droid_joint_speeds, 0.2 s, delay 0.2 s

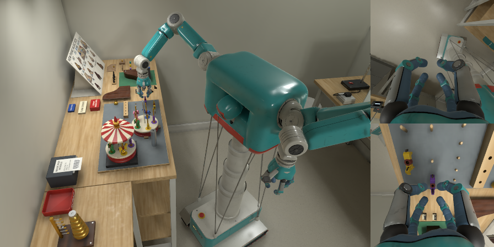R joints 23 112 -57 111 -79 52 -103, 277 -575 79, 0 0 -100, 37 -93 0, 30, tips 0 -21 123, 22 0 123, 0 22 123, -22 0 123. L joints 30 133 -25 143 -56 66 -2, 232 387 255, 0 -1 -100, 82 -58 0, 30, tips 0 22 123, 22 0 123, 0 -21 123, -22 0 123. Torso joints 508. Base. Camera 803 692 1010, -41 -64 -65, -85 53 2

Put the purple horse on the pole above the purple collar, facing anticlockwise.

[0.00, -0.01, 0.00, -0.01, -0.01, 0.01, 0.00, 0.77, 0.000, 0.000, 0.000, 0.000, 0.000, 0.000, 0.000, 0.000, 0.000, 0.000, 0.000, 0.000, -0.01, -0.01, 0.01, 0.00, 0.00, 0.00, 0.00, 0.76, 0.000, 0.000, 0.000, 0.000, 0.000, 0.000, 0.000, 0.000, 0.000, 0.000, 0.000, 0.000, 0.000, 0.000, 0.000, 0.00]
